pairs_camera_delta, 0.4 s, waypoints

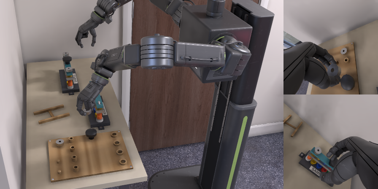R -246 -224 1547, -4 85 53, -96 11 -25, 35, tips 13 15 104, 20 63 105, 5 63 105, -8 34 55, -18 33 50. L -203 59 1273, -5 85 53, 70 -35 63, 23, tips 13 -20 104, 20 -55 105, 5 -56 105, -9 -36 47, -18 -35 42. Base. Camera 856, 4 -85 -53

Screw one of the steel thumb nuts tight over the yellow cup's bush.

R: position x=+0 y=-1 z=+0 grip=-1 thumb thumb_x=+0 thumb_y=+0 thumb_z=+0 index index_x=+0 index_y=+0 index_z=+0 middle middle_x=+0 middle_y=+0 middle_z=+0 ring ring_x=+0 ring_y=+0 ring_z=+0 little little_x=+0 little_y=+0 little_z=-1 | L: position x=+32 y=-53 z=+66 rotation rx=+0.3 ry=-8.1 rz=-5.4 grip=-15 thumb thumb_x=+2 thumb_y=-15 thumb_z=-4 index index_x=-1 index_y=+9 index_z=-3 middle middle_x=+1 middle_y=+4 middle_z=-1 ring ring_x=+0 ring_y=+0 ring_z=+0 little little_x=+0 little_y=+0 little_z=+0 | base forward=+0 left=+0 turn_left=+0.0
